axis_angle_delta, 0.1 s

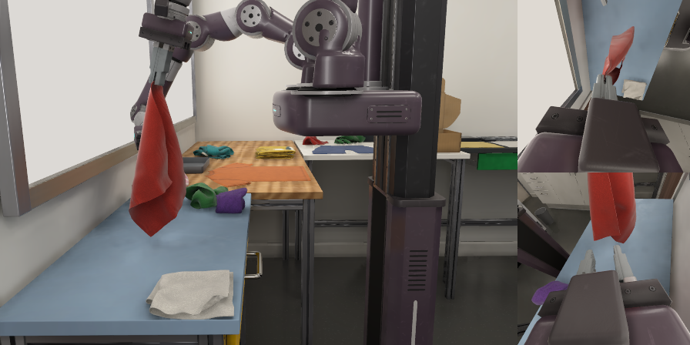R 429 -78 970, -39 82 -42, 91 42 -1, 36. L 397 67 1156, 26 0 -97, -95 18 -25, 2. Base. Camera 183 993 1136, 0 -98 -19, -100 0 -1

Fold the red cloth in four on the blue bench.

right position: -0.4 -0.5 0.2; rotation: -0.65 -0.42 -0.64 0.7
left position: 0.2 0.0 0.0; rotation: 0.25 0.02 -0.97 6.9; gripper: 0.3
base: 0.0 0.0 0.0
